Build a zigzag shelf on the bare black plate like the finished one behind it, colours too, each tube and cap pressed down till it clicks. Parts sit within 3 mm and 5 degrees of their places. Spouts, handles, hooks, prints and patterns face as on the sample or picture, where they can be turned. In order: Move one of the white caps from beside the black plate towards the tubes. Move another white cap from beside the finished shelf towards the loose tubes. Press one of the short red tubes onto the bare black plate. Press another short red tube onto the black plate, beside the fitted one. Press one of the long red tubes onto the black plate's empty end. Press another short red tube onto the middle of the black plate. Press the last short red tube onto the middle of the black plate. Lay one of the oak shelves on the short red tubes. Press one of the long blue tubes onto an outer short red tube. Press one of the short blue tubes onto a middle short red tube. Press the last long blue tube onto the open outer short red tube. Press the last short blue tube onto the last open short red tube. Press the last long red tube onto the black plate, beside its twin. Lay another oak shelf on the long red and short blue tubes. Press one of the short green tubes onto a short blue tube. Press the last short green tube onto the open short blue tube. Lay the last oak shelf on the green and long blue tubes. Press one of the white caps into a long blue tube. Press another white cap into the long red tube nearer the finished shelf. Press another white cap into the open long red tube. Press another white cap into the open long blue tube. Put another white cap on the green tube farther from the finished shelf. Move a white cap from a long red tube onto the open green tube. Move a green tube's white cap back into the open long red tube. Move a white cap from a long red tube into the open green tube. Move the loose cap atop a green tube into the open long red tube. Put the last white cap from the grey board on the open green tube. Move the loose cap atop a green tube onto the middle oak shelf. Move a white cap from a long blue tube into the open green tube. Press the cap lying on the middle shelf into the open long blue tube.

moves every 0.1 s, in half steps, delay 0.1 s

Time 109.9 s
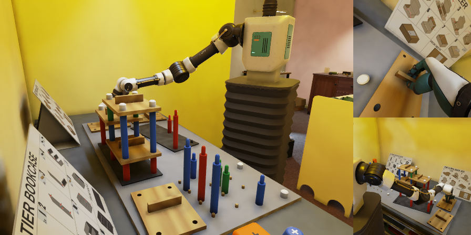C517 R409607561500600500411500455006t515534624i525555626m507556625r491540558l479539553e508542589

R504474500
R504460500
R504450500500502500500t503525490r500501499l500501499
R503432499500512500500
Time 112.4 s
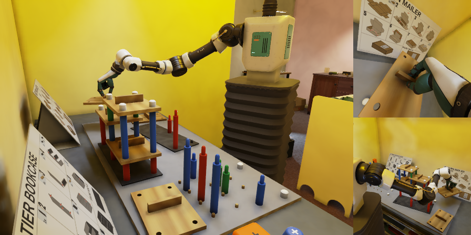C517 R410571560501600500400501499006t515534624i523555626m506555625r490543556l478542551e505535599

B506520490
R509492496 B509530486
B513539482
B516547478
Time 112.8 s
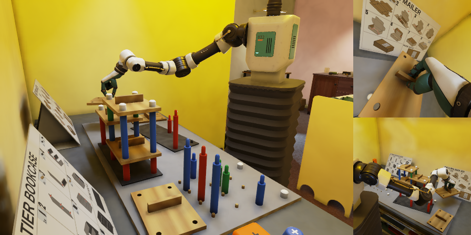C517 R416572559501600499400501502006t515534624i523555626m506555625r490543556l478542551e512535596

B518554474
B519558472
B520560471
Rt503525490i497486494m499490495 B521562470
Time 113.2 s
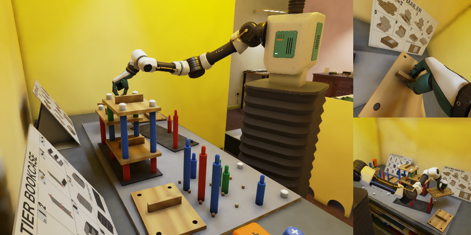C517 R433571553500600500401501510006t515534624i523555626m506555625r490543556l478542551e529535584

B521562469
B520561470
B519557472
B518552475
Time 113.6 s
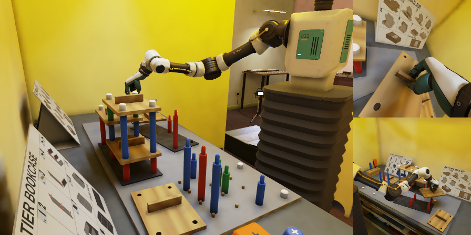C517 R450571546501600500402501519006t515534624i522555626m506555625r490543556l478542551e549535567

B515545478
B512537482
B509528486
B506518491
